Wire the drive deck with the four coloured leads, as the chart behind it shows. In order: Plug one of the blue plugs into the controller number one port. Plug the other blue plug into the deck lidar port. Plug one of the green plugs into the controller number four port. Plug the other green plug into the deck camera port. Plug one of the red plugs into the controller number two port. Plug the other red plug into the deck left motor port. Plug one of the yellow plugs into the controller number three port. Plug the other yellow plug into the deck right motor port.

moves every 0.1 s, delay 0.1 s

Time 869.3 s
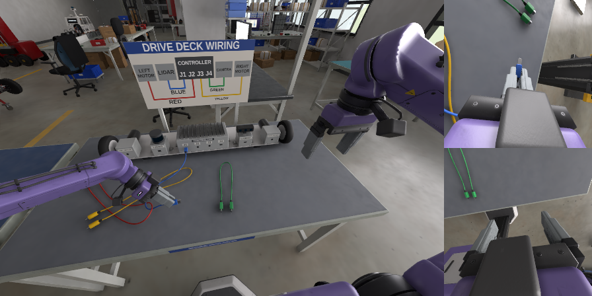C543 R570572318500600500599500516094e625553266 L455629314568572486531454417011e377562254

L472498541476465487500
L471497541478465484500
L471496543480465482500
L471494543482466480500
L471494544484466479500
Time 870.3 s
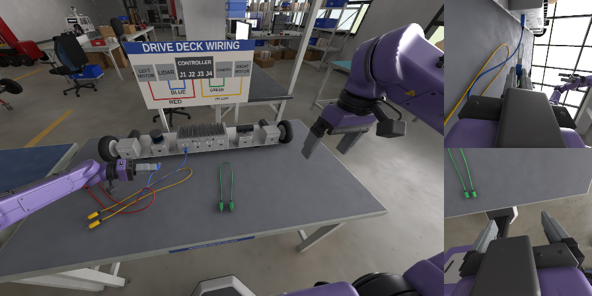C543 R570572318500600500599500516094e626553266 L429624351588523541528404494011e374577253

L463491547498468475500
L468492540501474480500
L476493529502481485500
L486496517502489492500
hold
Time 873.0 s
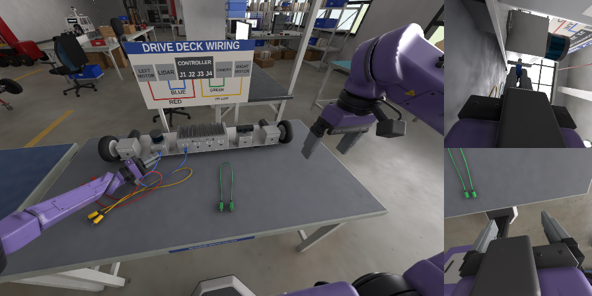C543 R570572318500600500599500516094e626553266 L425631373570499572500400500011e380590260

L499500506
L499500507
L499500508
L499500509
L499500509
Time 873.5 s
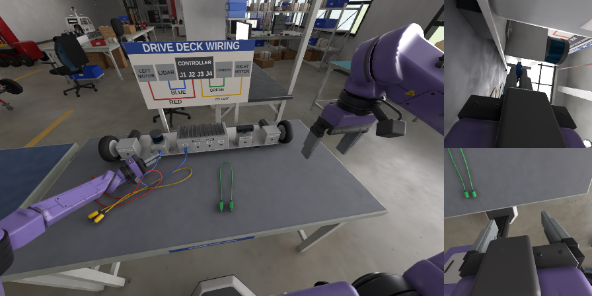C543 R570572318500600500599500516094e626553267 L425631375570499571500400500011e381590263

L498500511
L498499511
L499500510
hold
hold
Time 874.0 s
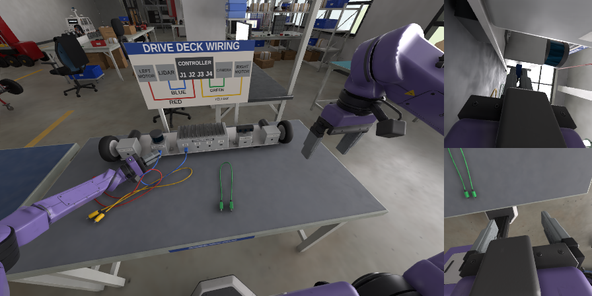C543 R569572318500600500599500516094e626553267 L424631376571500571500400500011e382591265

hold
R499502503500499500500
R496505503501495500500 L499500504
R491510504502489501491 L500500501500499500516
R482518505504479501500 L500500500
R475525505506469502490 L499500500
R469529504507462504500 L497500497
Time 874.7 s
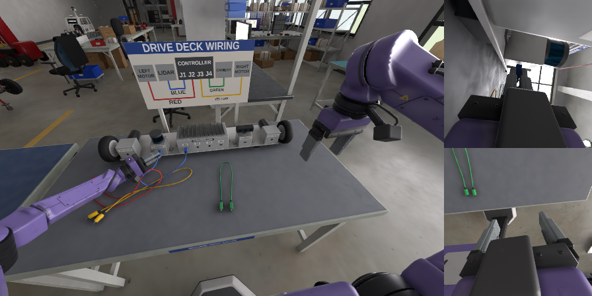C543 R566576318499600503595500531075e626556268 L424631375570500571500400500011e381590263

R468530504508458505488 L493499493
R468529504507457507500 L486497485
R468528502507456507488 L480493476
R468527501506456508500 L482484471
R469527501505456509487 L488473469500500501500
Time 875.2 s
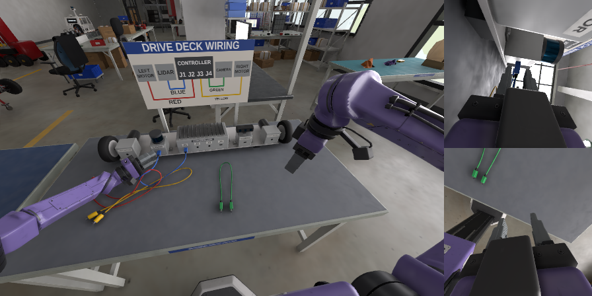C543 R553588320487599509560501580051e626561271 L420630370570500572500400500027e377588256

R470527501504456510500 L497461469499500505500
R471527500503456510493e497512511 L502455469498501510500
R472526499502457510500 L505455469497501519500
R472524499501459510500 L505458469496501527500
R473522499499460509500 L504463471496501532500
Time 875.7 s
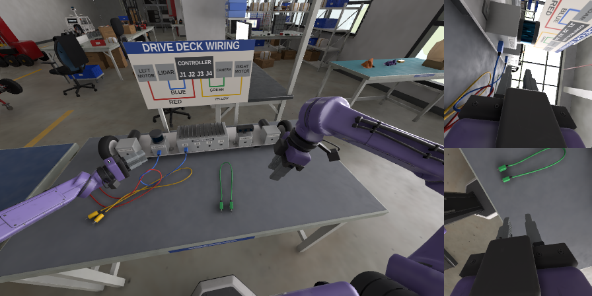C543 R540600320471596499500501600031e624565276 L419614357569511571514401502027e369576238

R473520499498462509500 L502466473495500533500e496474464
R473520498497462508500 L500471477496500530500e499478473
R472521498497461508500 L499476482496499525500
R472522498496458508500 L499484488497500518500
R472523498494457508500e467507538 L499491494
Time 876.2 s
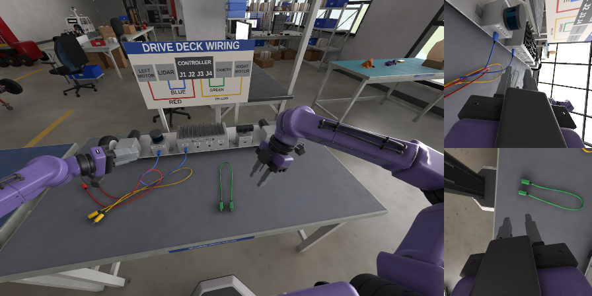C543 R528609319467591477446501584031e616565288 L419601346558542570553416508027e368567227

R472525498493456507500e461510540
R472529498492457506500e454514541 L499500500500500501500
R473532498492457505500e449515539
R474536498492459504500e446517535 L500500500
R478535499493464503500e450518528
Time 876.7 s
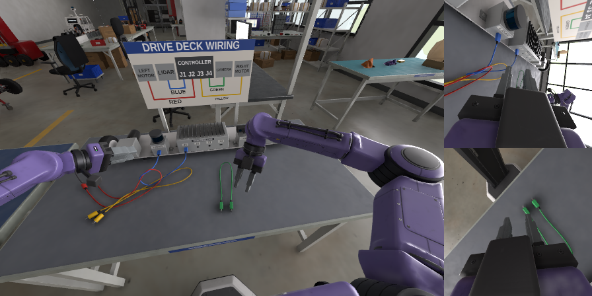C543 R517620318482584449406501534031e597570305 L419600345555547569558419509027e369566226

R483530499495472502500
R489520500497482501500
R495510499499490500500
hold
R500500500
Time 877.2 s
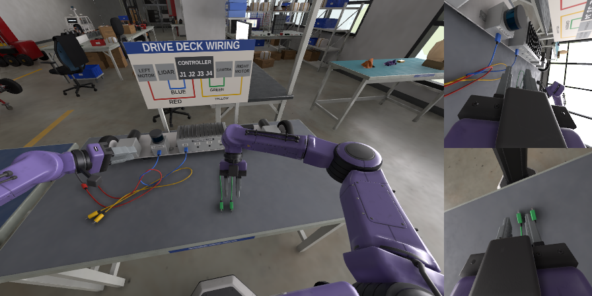C543 R511630318500580441400500501031e584575311 L419600345555547569558419508027e369566226

hold
hold
R500505499
R500512498501500500500
R501523496501499500500
R501529496501498500500
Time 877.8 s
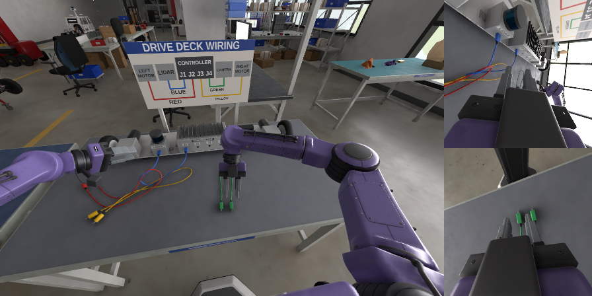C543 R511632318500581441400500501031e584576311 L419600346555547569558419508027e369566226

R501530496
R501526497500498501500e499518500
R500519498
R500513499
R500507500
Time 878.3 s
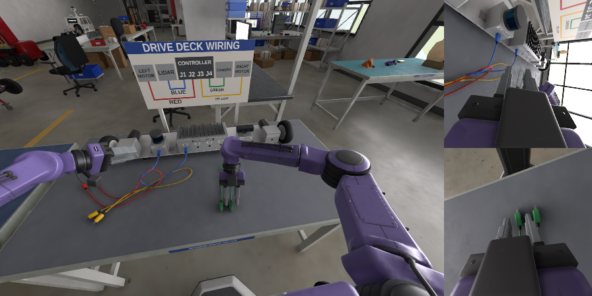C543 R511644316501581441400500498031e584583311 L419600346555547569558419508027e369566226

hold
R500501500
R500501500500500500469
hold
hold
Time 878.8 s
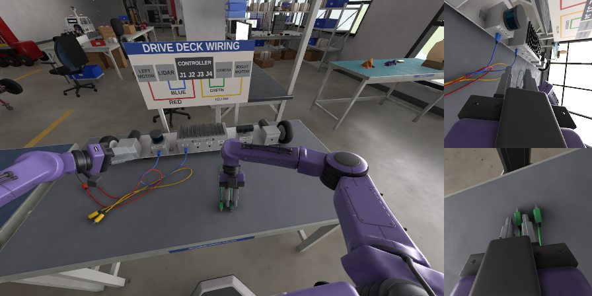C543 R511645316501581441400500498011e584583311 L419600346555547569558419508027e369566227

hold
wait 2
R500496500
R500490501500501499500
R500481503500506497500
R500474507500512493500
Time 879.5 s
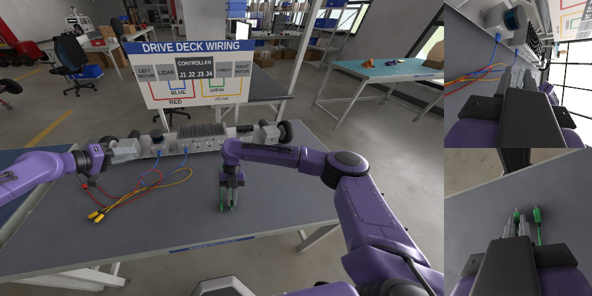C543 R511642316501581441400501500011e584581311 L419600345555547569558419508027e369566226

R501472512499521489500
R501473518497528485500
R501477521495534483500e497481500
R500480522493536482500e496485500
R500485522491537483500
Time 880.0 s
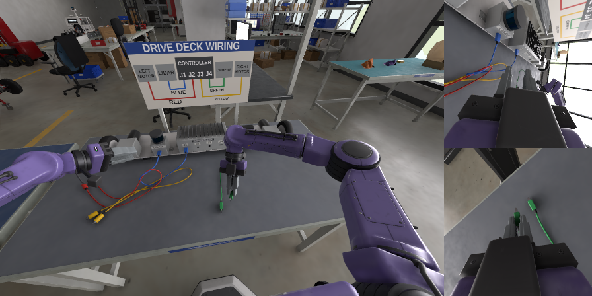C543 R511631323493579439410522538011e584572311 L419600345555547569558419508027e369566226

R500489522490537484500
R500494523488537485500
R500497523487537486500
R499498524485537488500
R499498524484537489500
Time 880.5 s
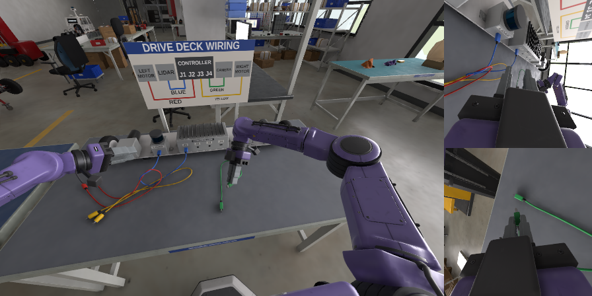C543 R511628333475571434449548571011e582569311 L419600345555547569558419508027e369566226

R498498524482537492500
R498498524482537494500e508510499
R497498525481538496500e513512497
R498497526481538497500
R498496527480538500500
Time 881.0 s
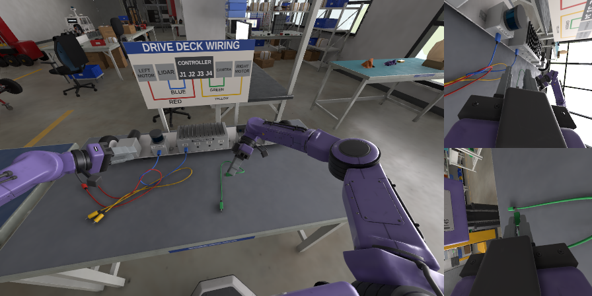C543 R510627344445557438495571570011e585573310 L419600345555547569558419508027e369566226

R498496528481537502500
R497496528481537505500
R498496529482537506500
R498496530483538509500
R500495531484538510500
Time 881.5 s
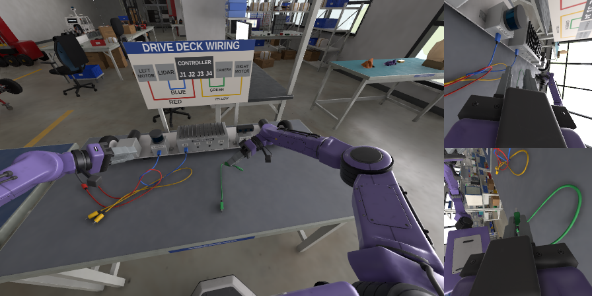C543 R509625356415538464522588542011e594576307 L419600345555547569558419508027e369566226

R500495531485538512500
R501495532486537514500
R502494534488537516500
R503494535489537517500
R504492537492537517500
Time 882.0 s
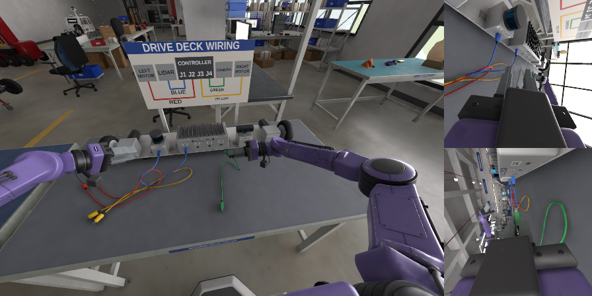C543 R509623370402516509517598511011e605581300 L419600345555547569558419508027e369566226

R505491536494535516500
R505493530496528513500
R505494522497520510500
R503497512499511506500
hold
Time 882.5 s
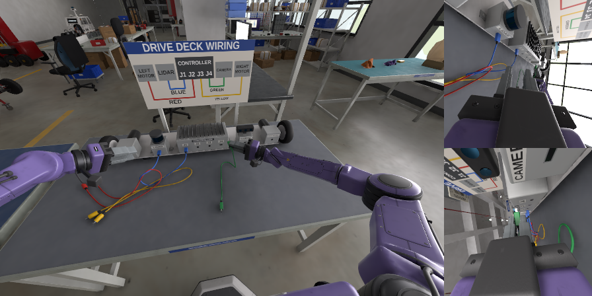C543 R511621382410501545501600500011e609590296 L419600345555547569558419508027e369566226

R500499501
hold
hold
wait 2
R496504500500501500500
R492509499
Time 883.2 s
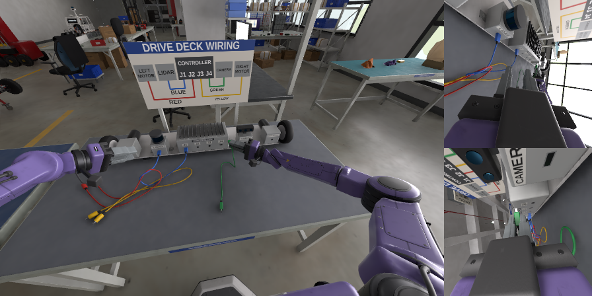C543 R511620382411500546500600500011e609591296 L419600346555547569558419508027e369566226

R484517499
R480522499500501500500
R478523501500501500500
R481520503
R487514504
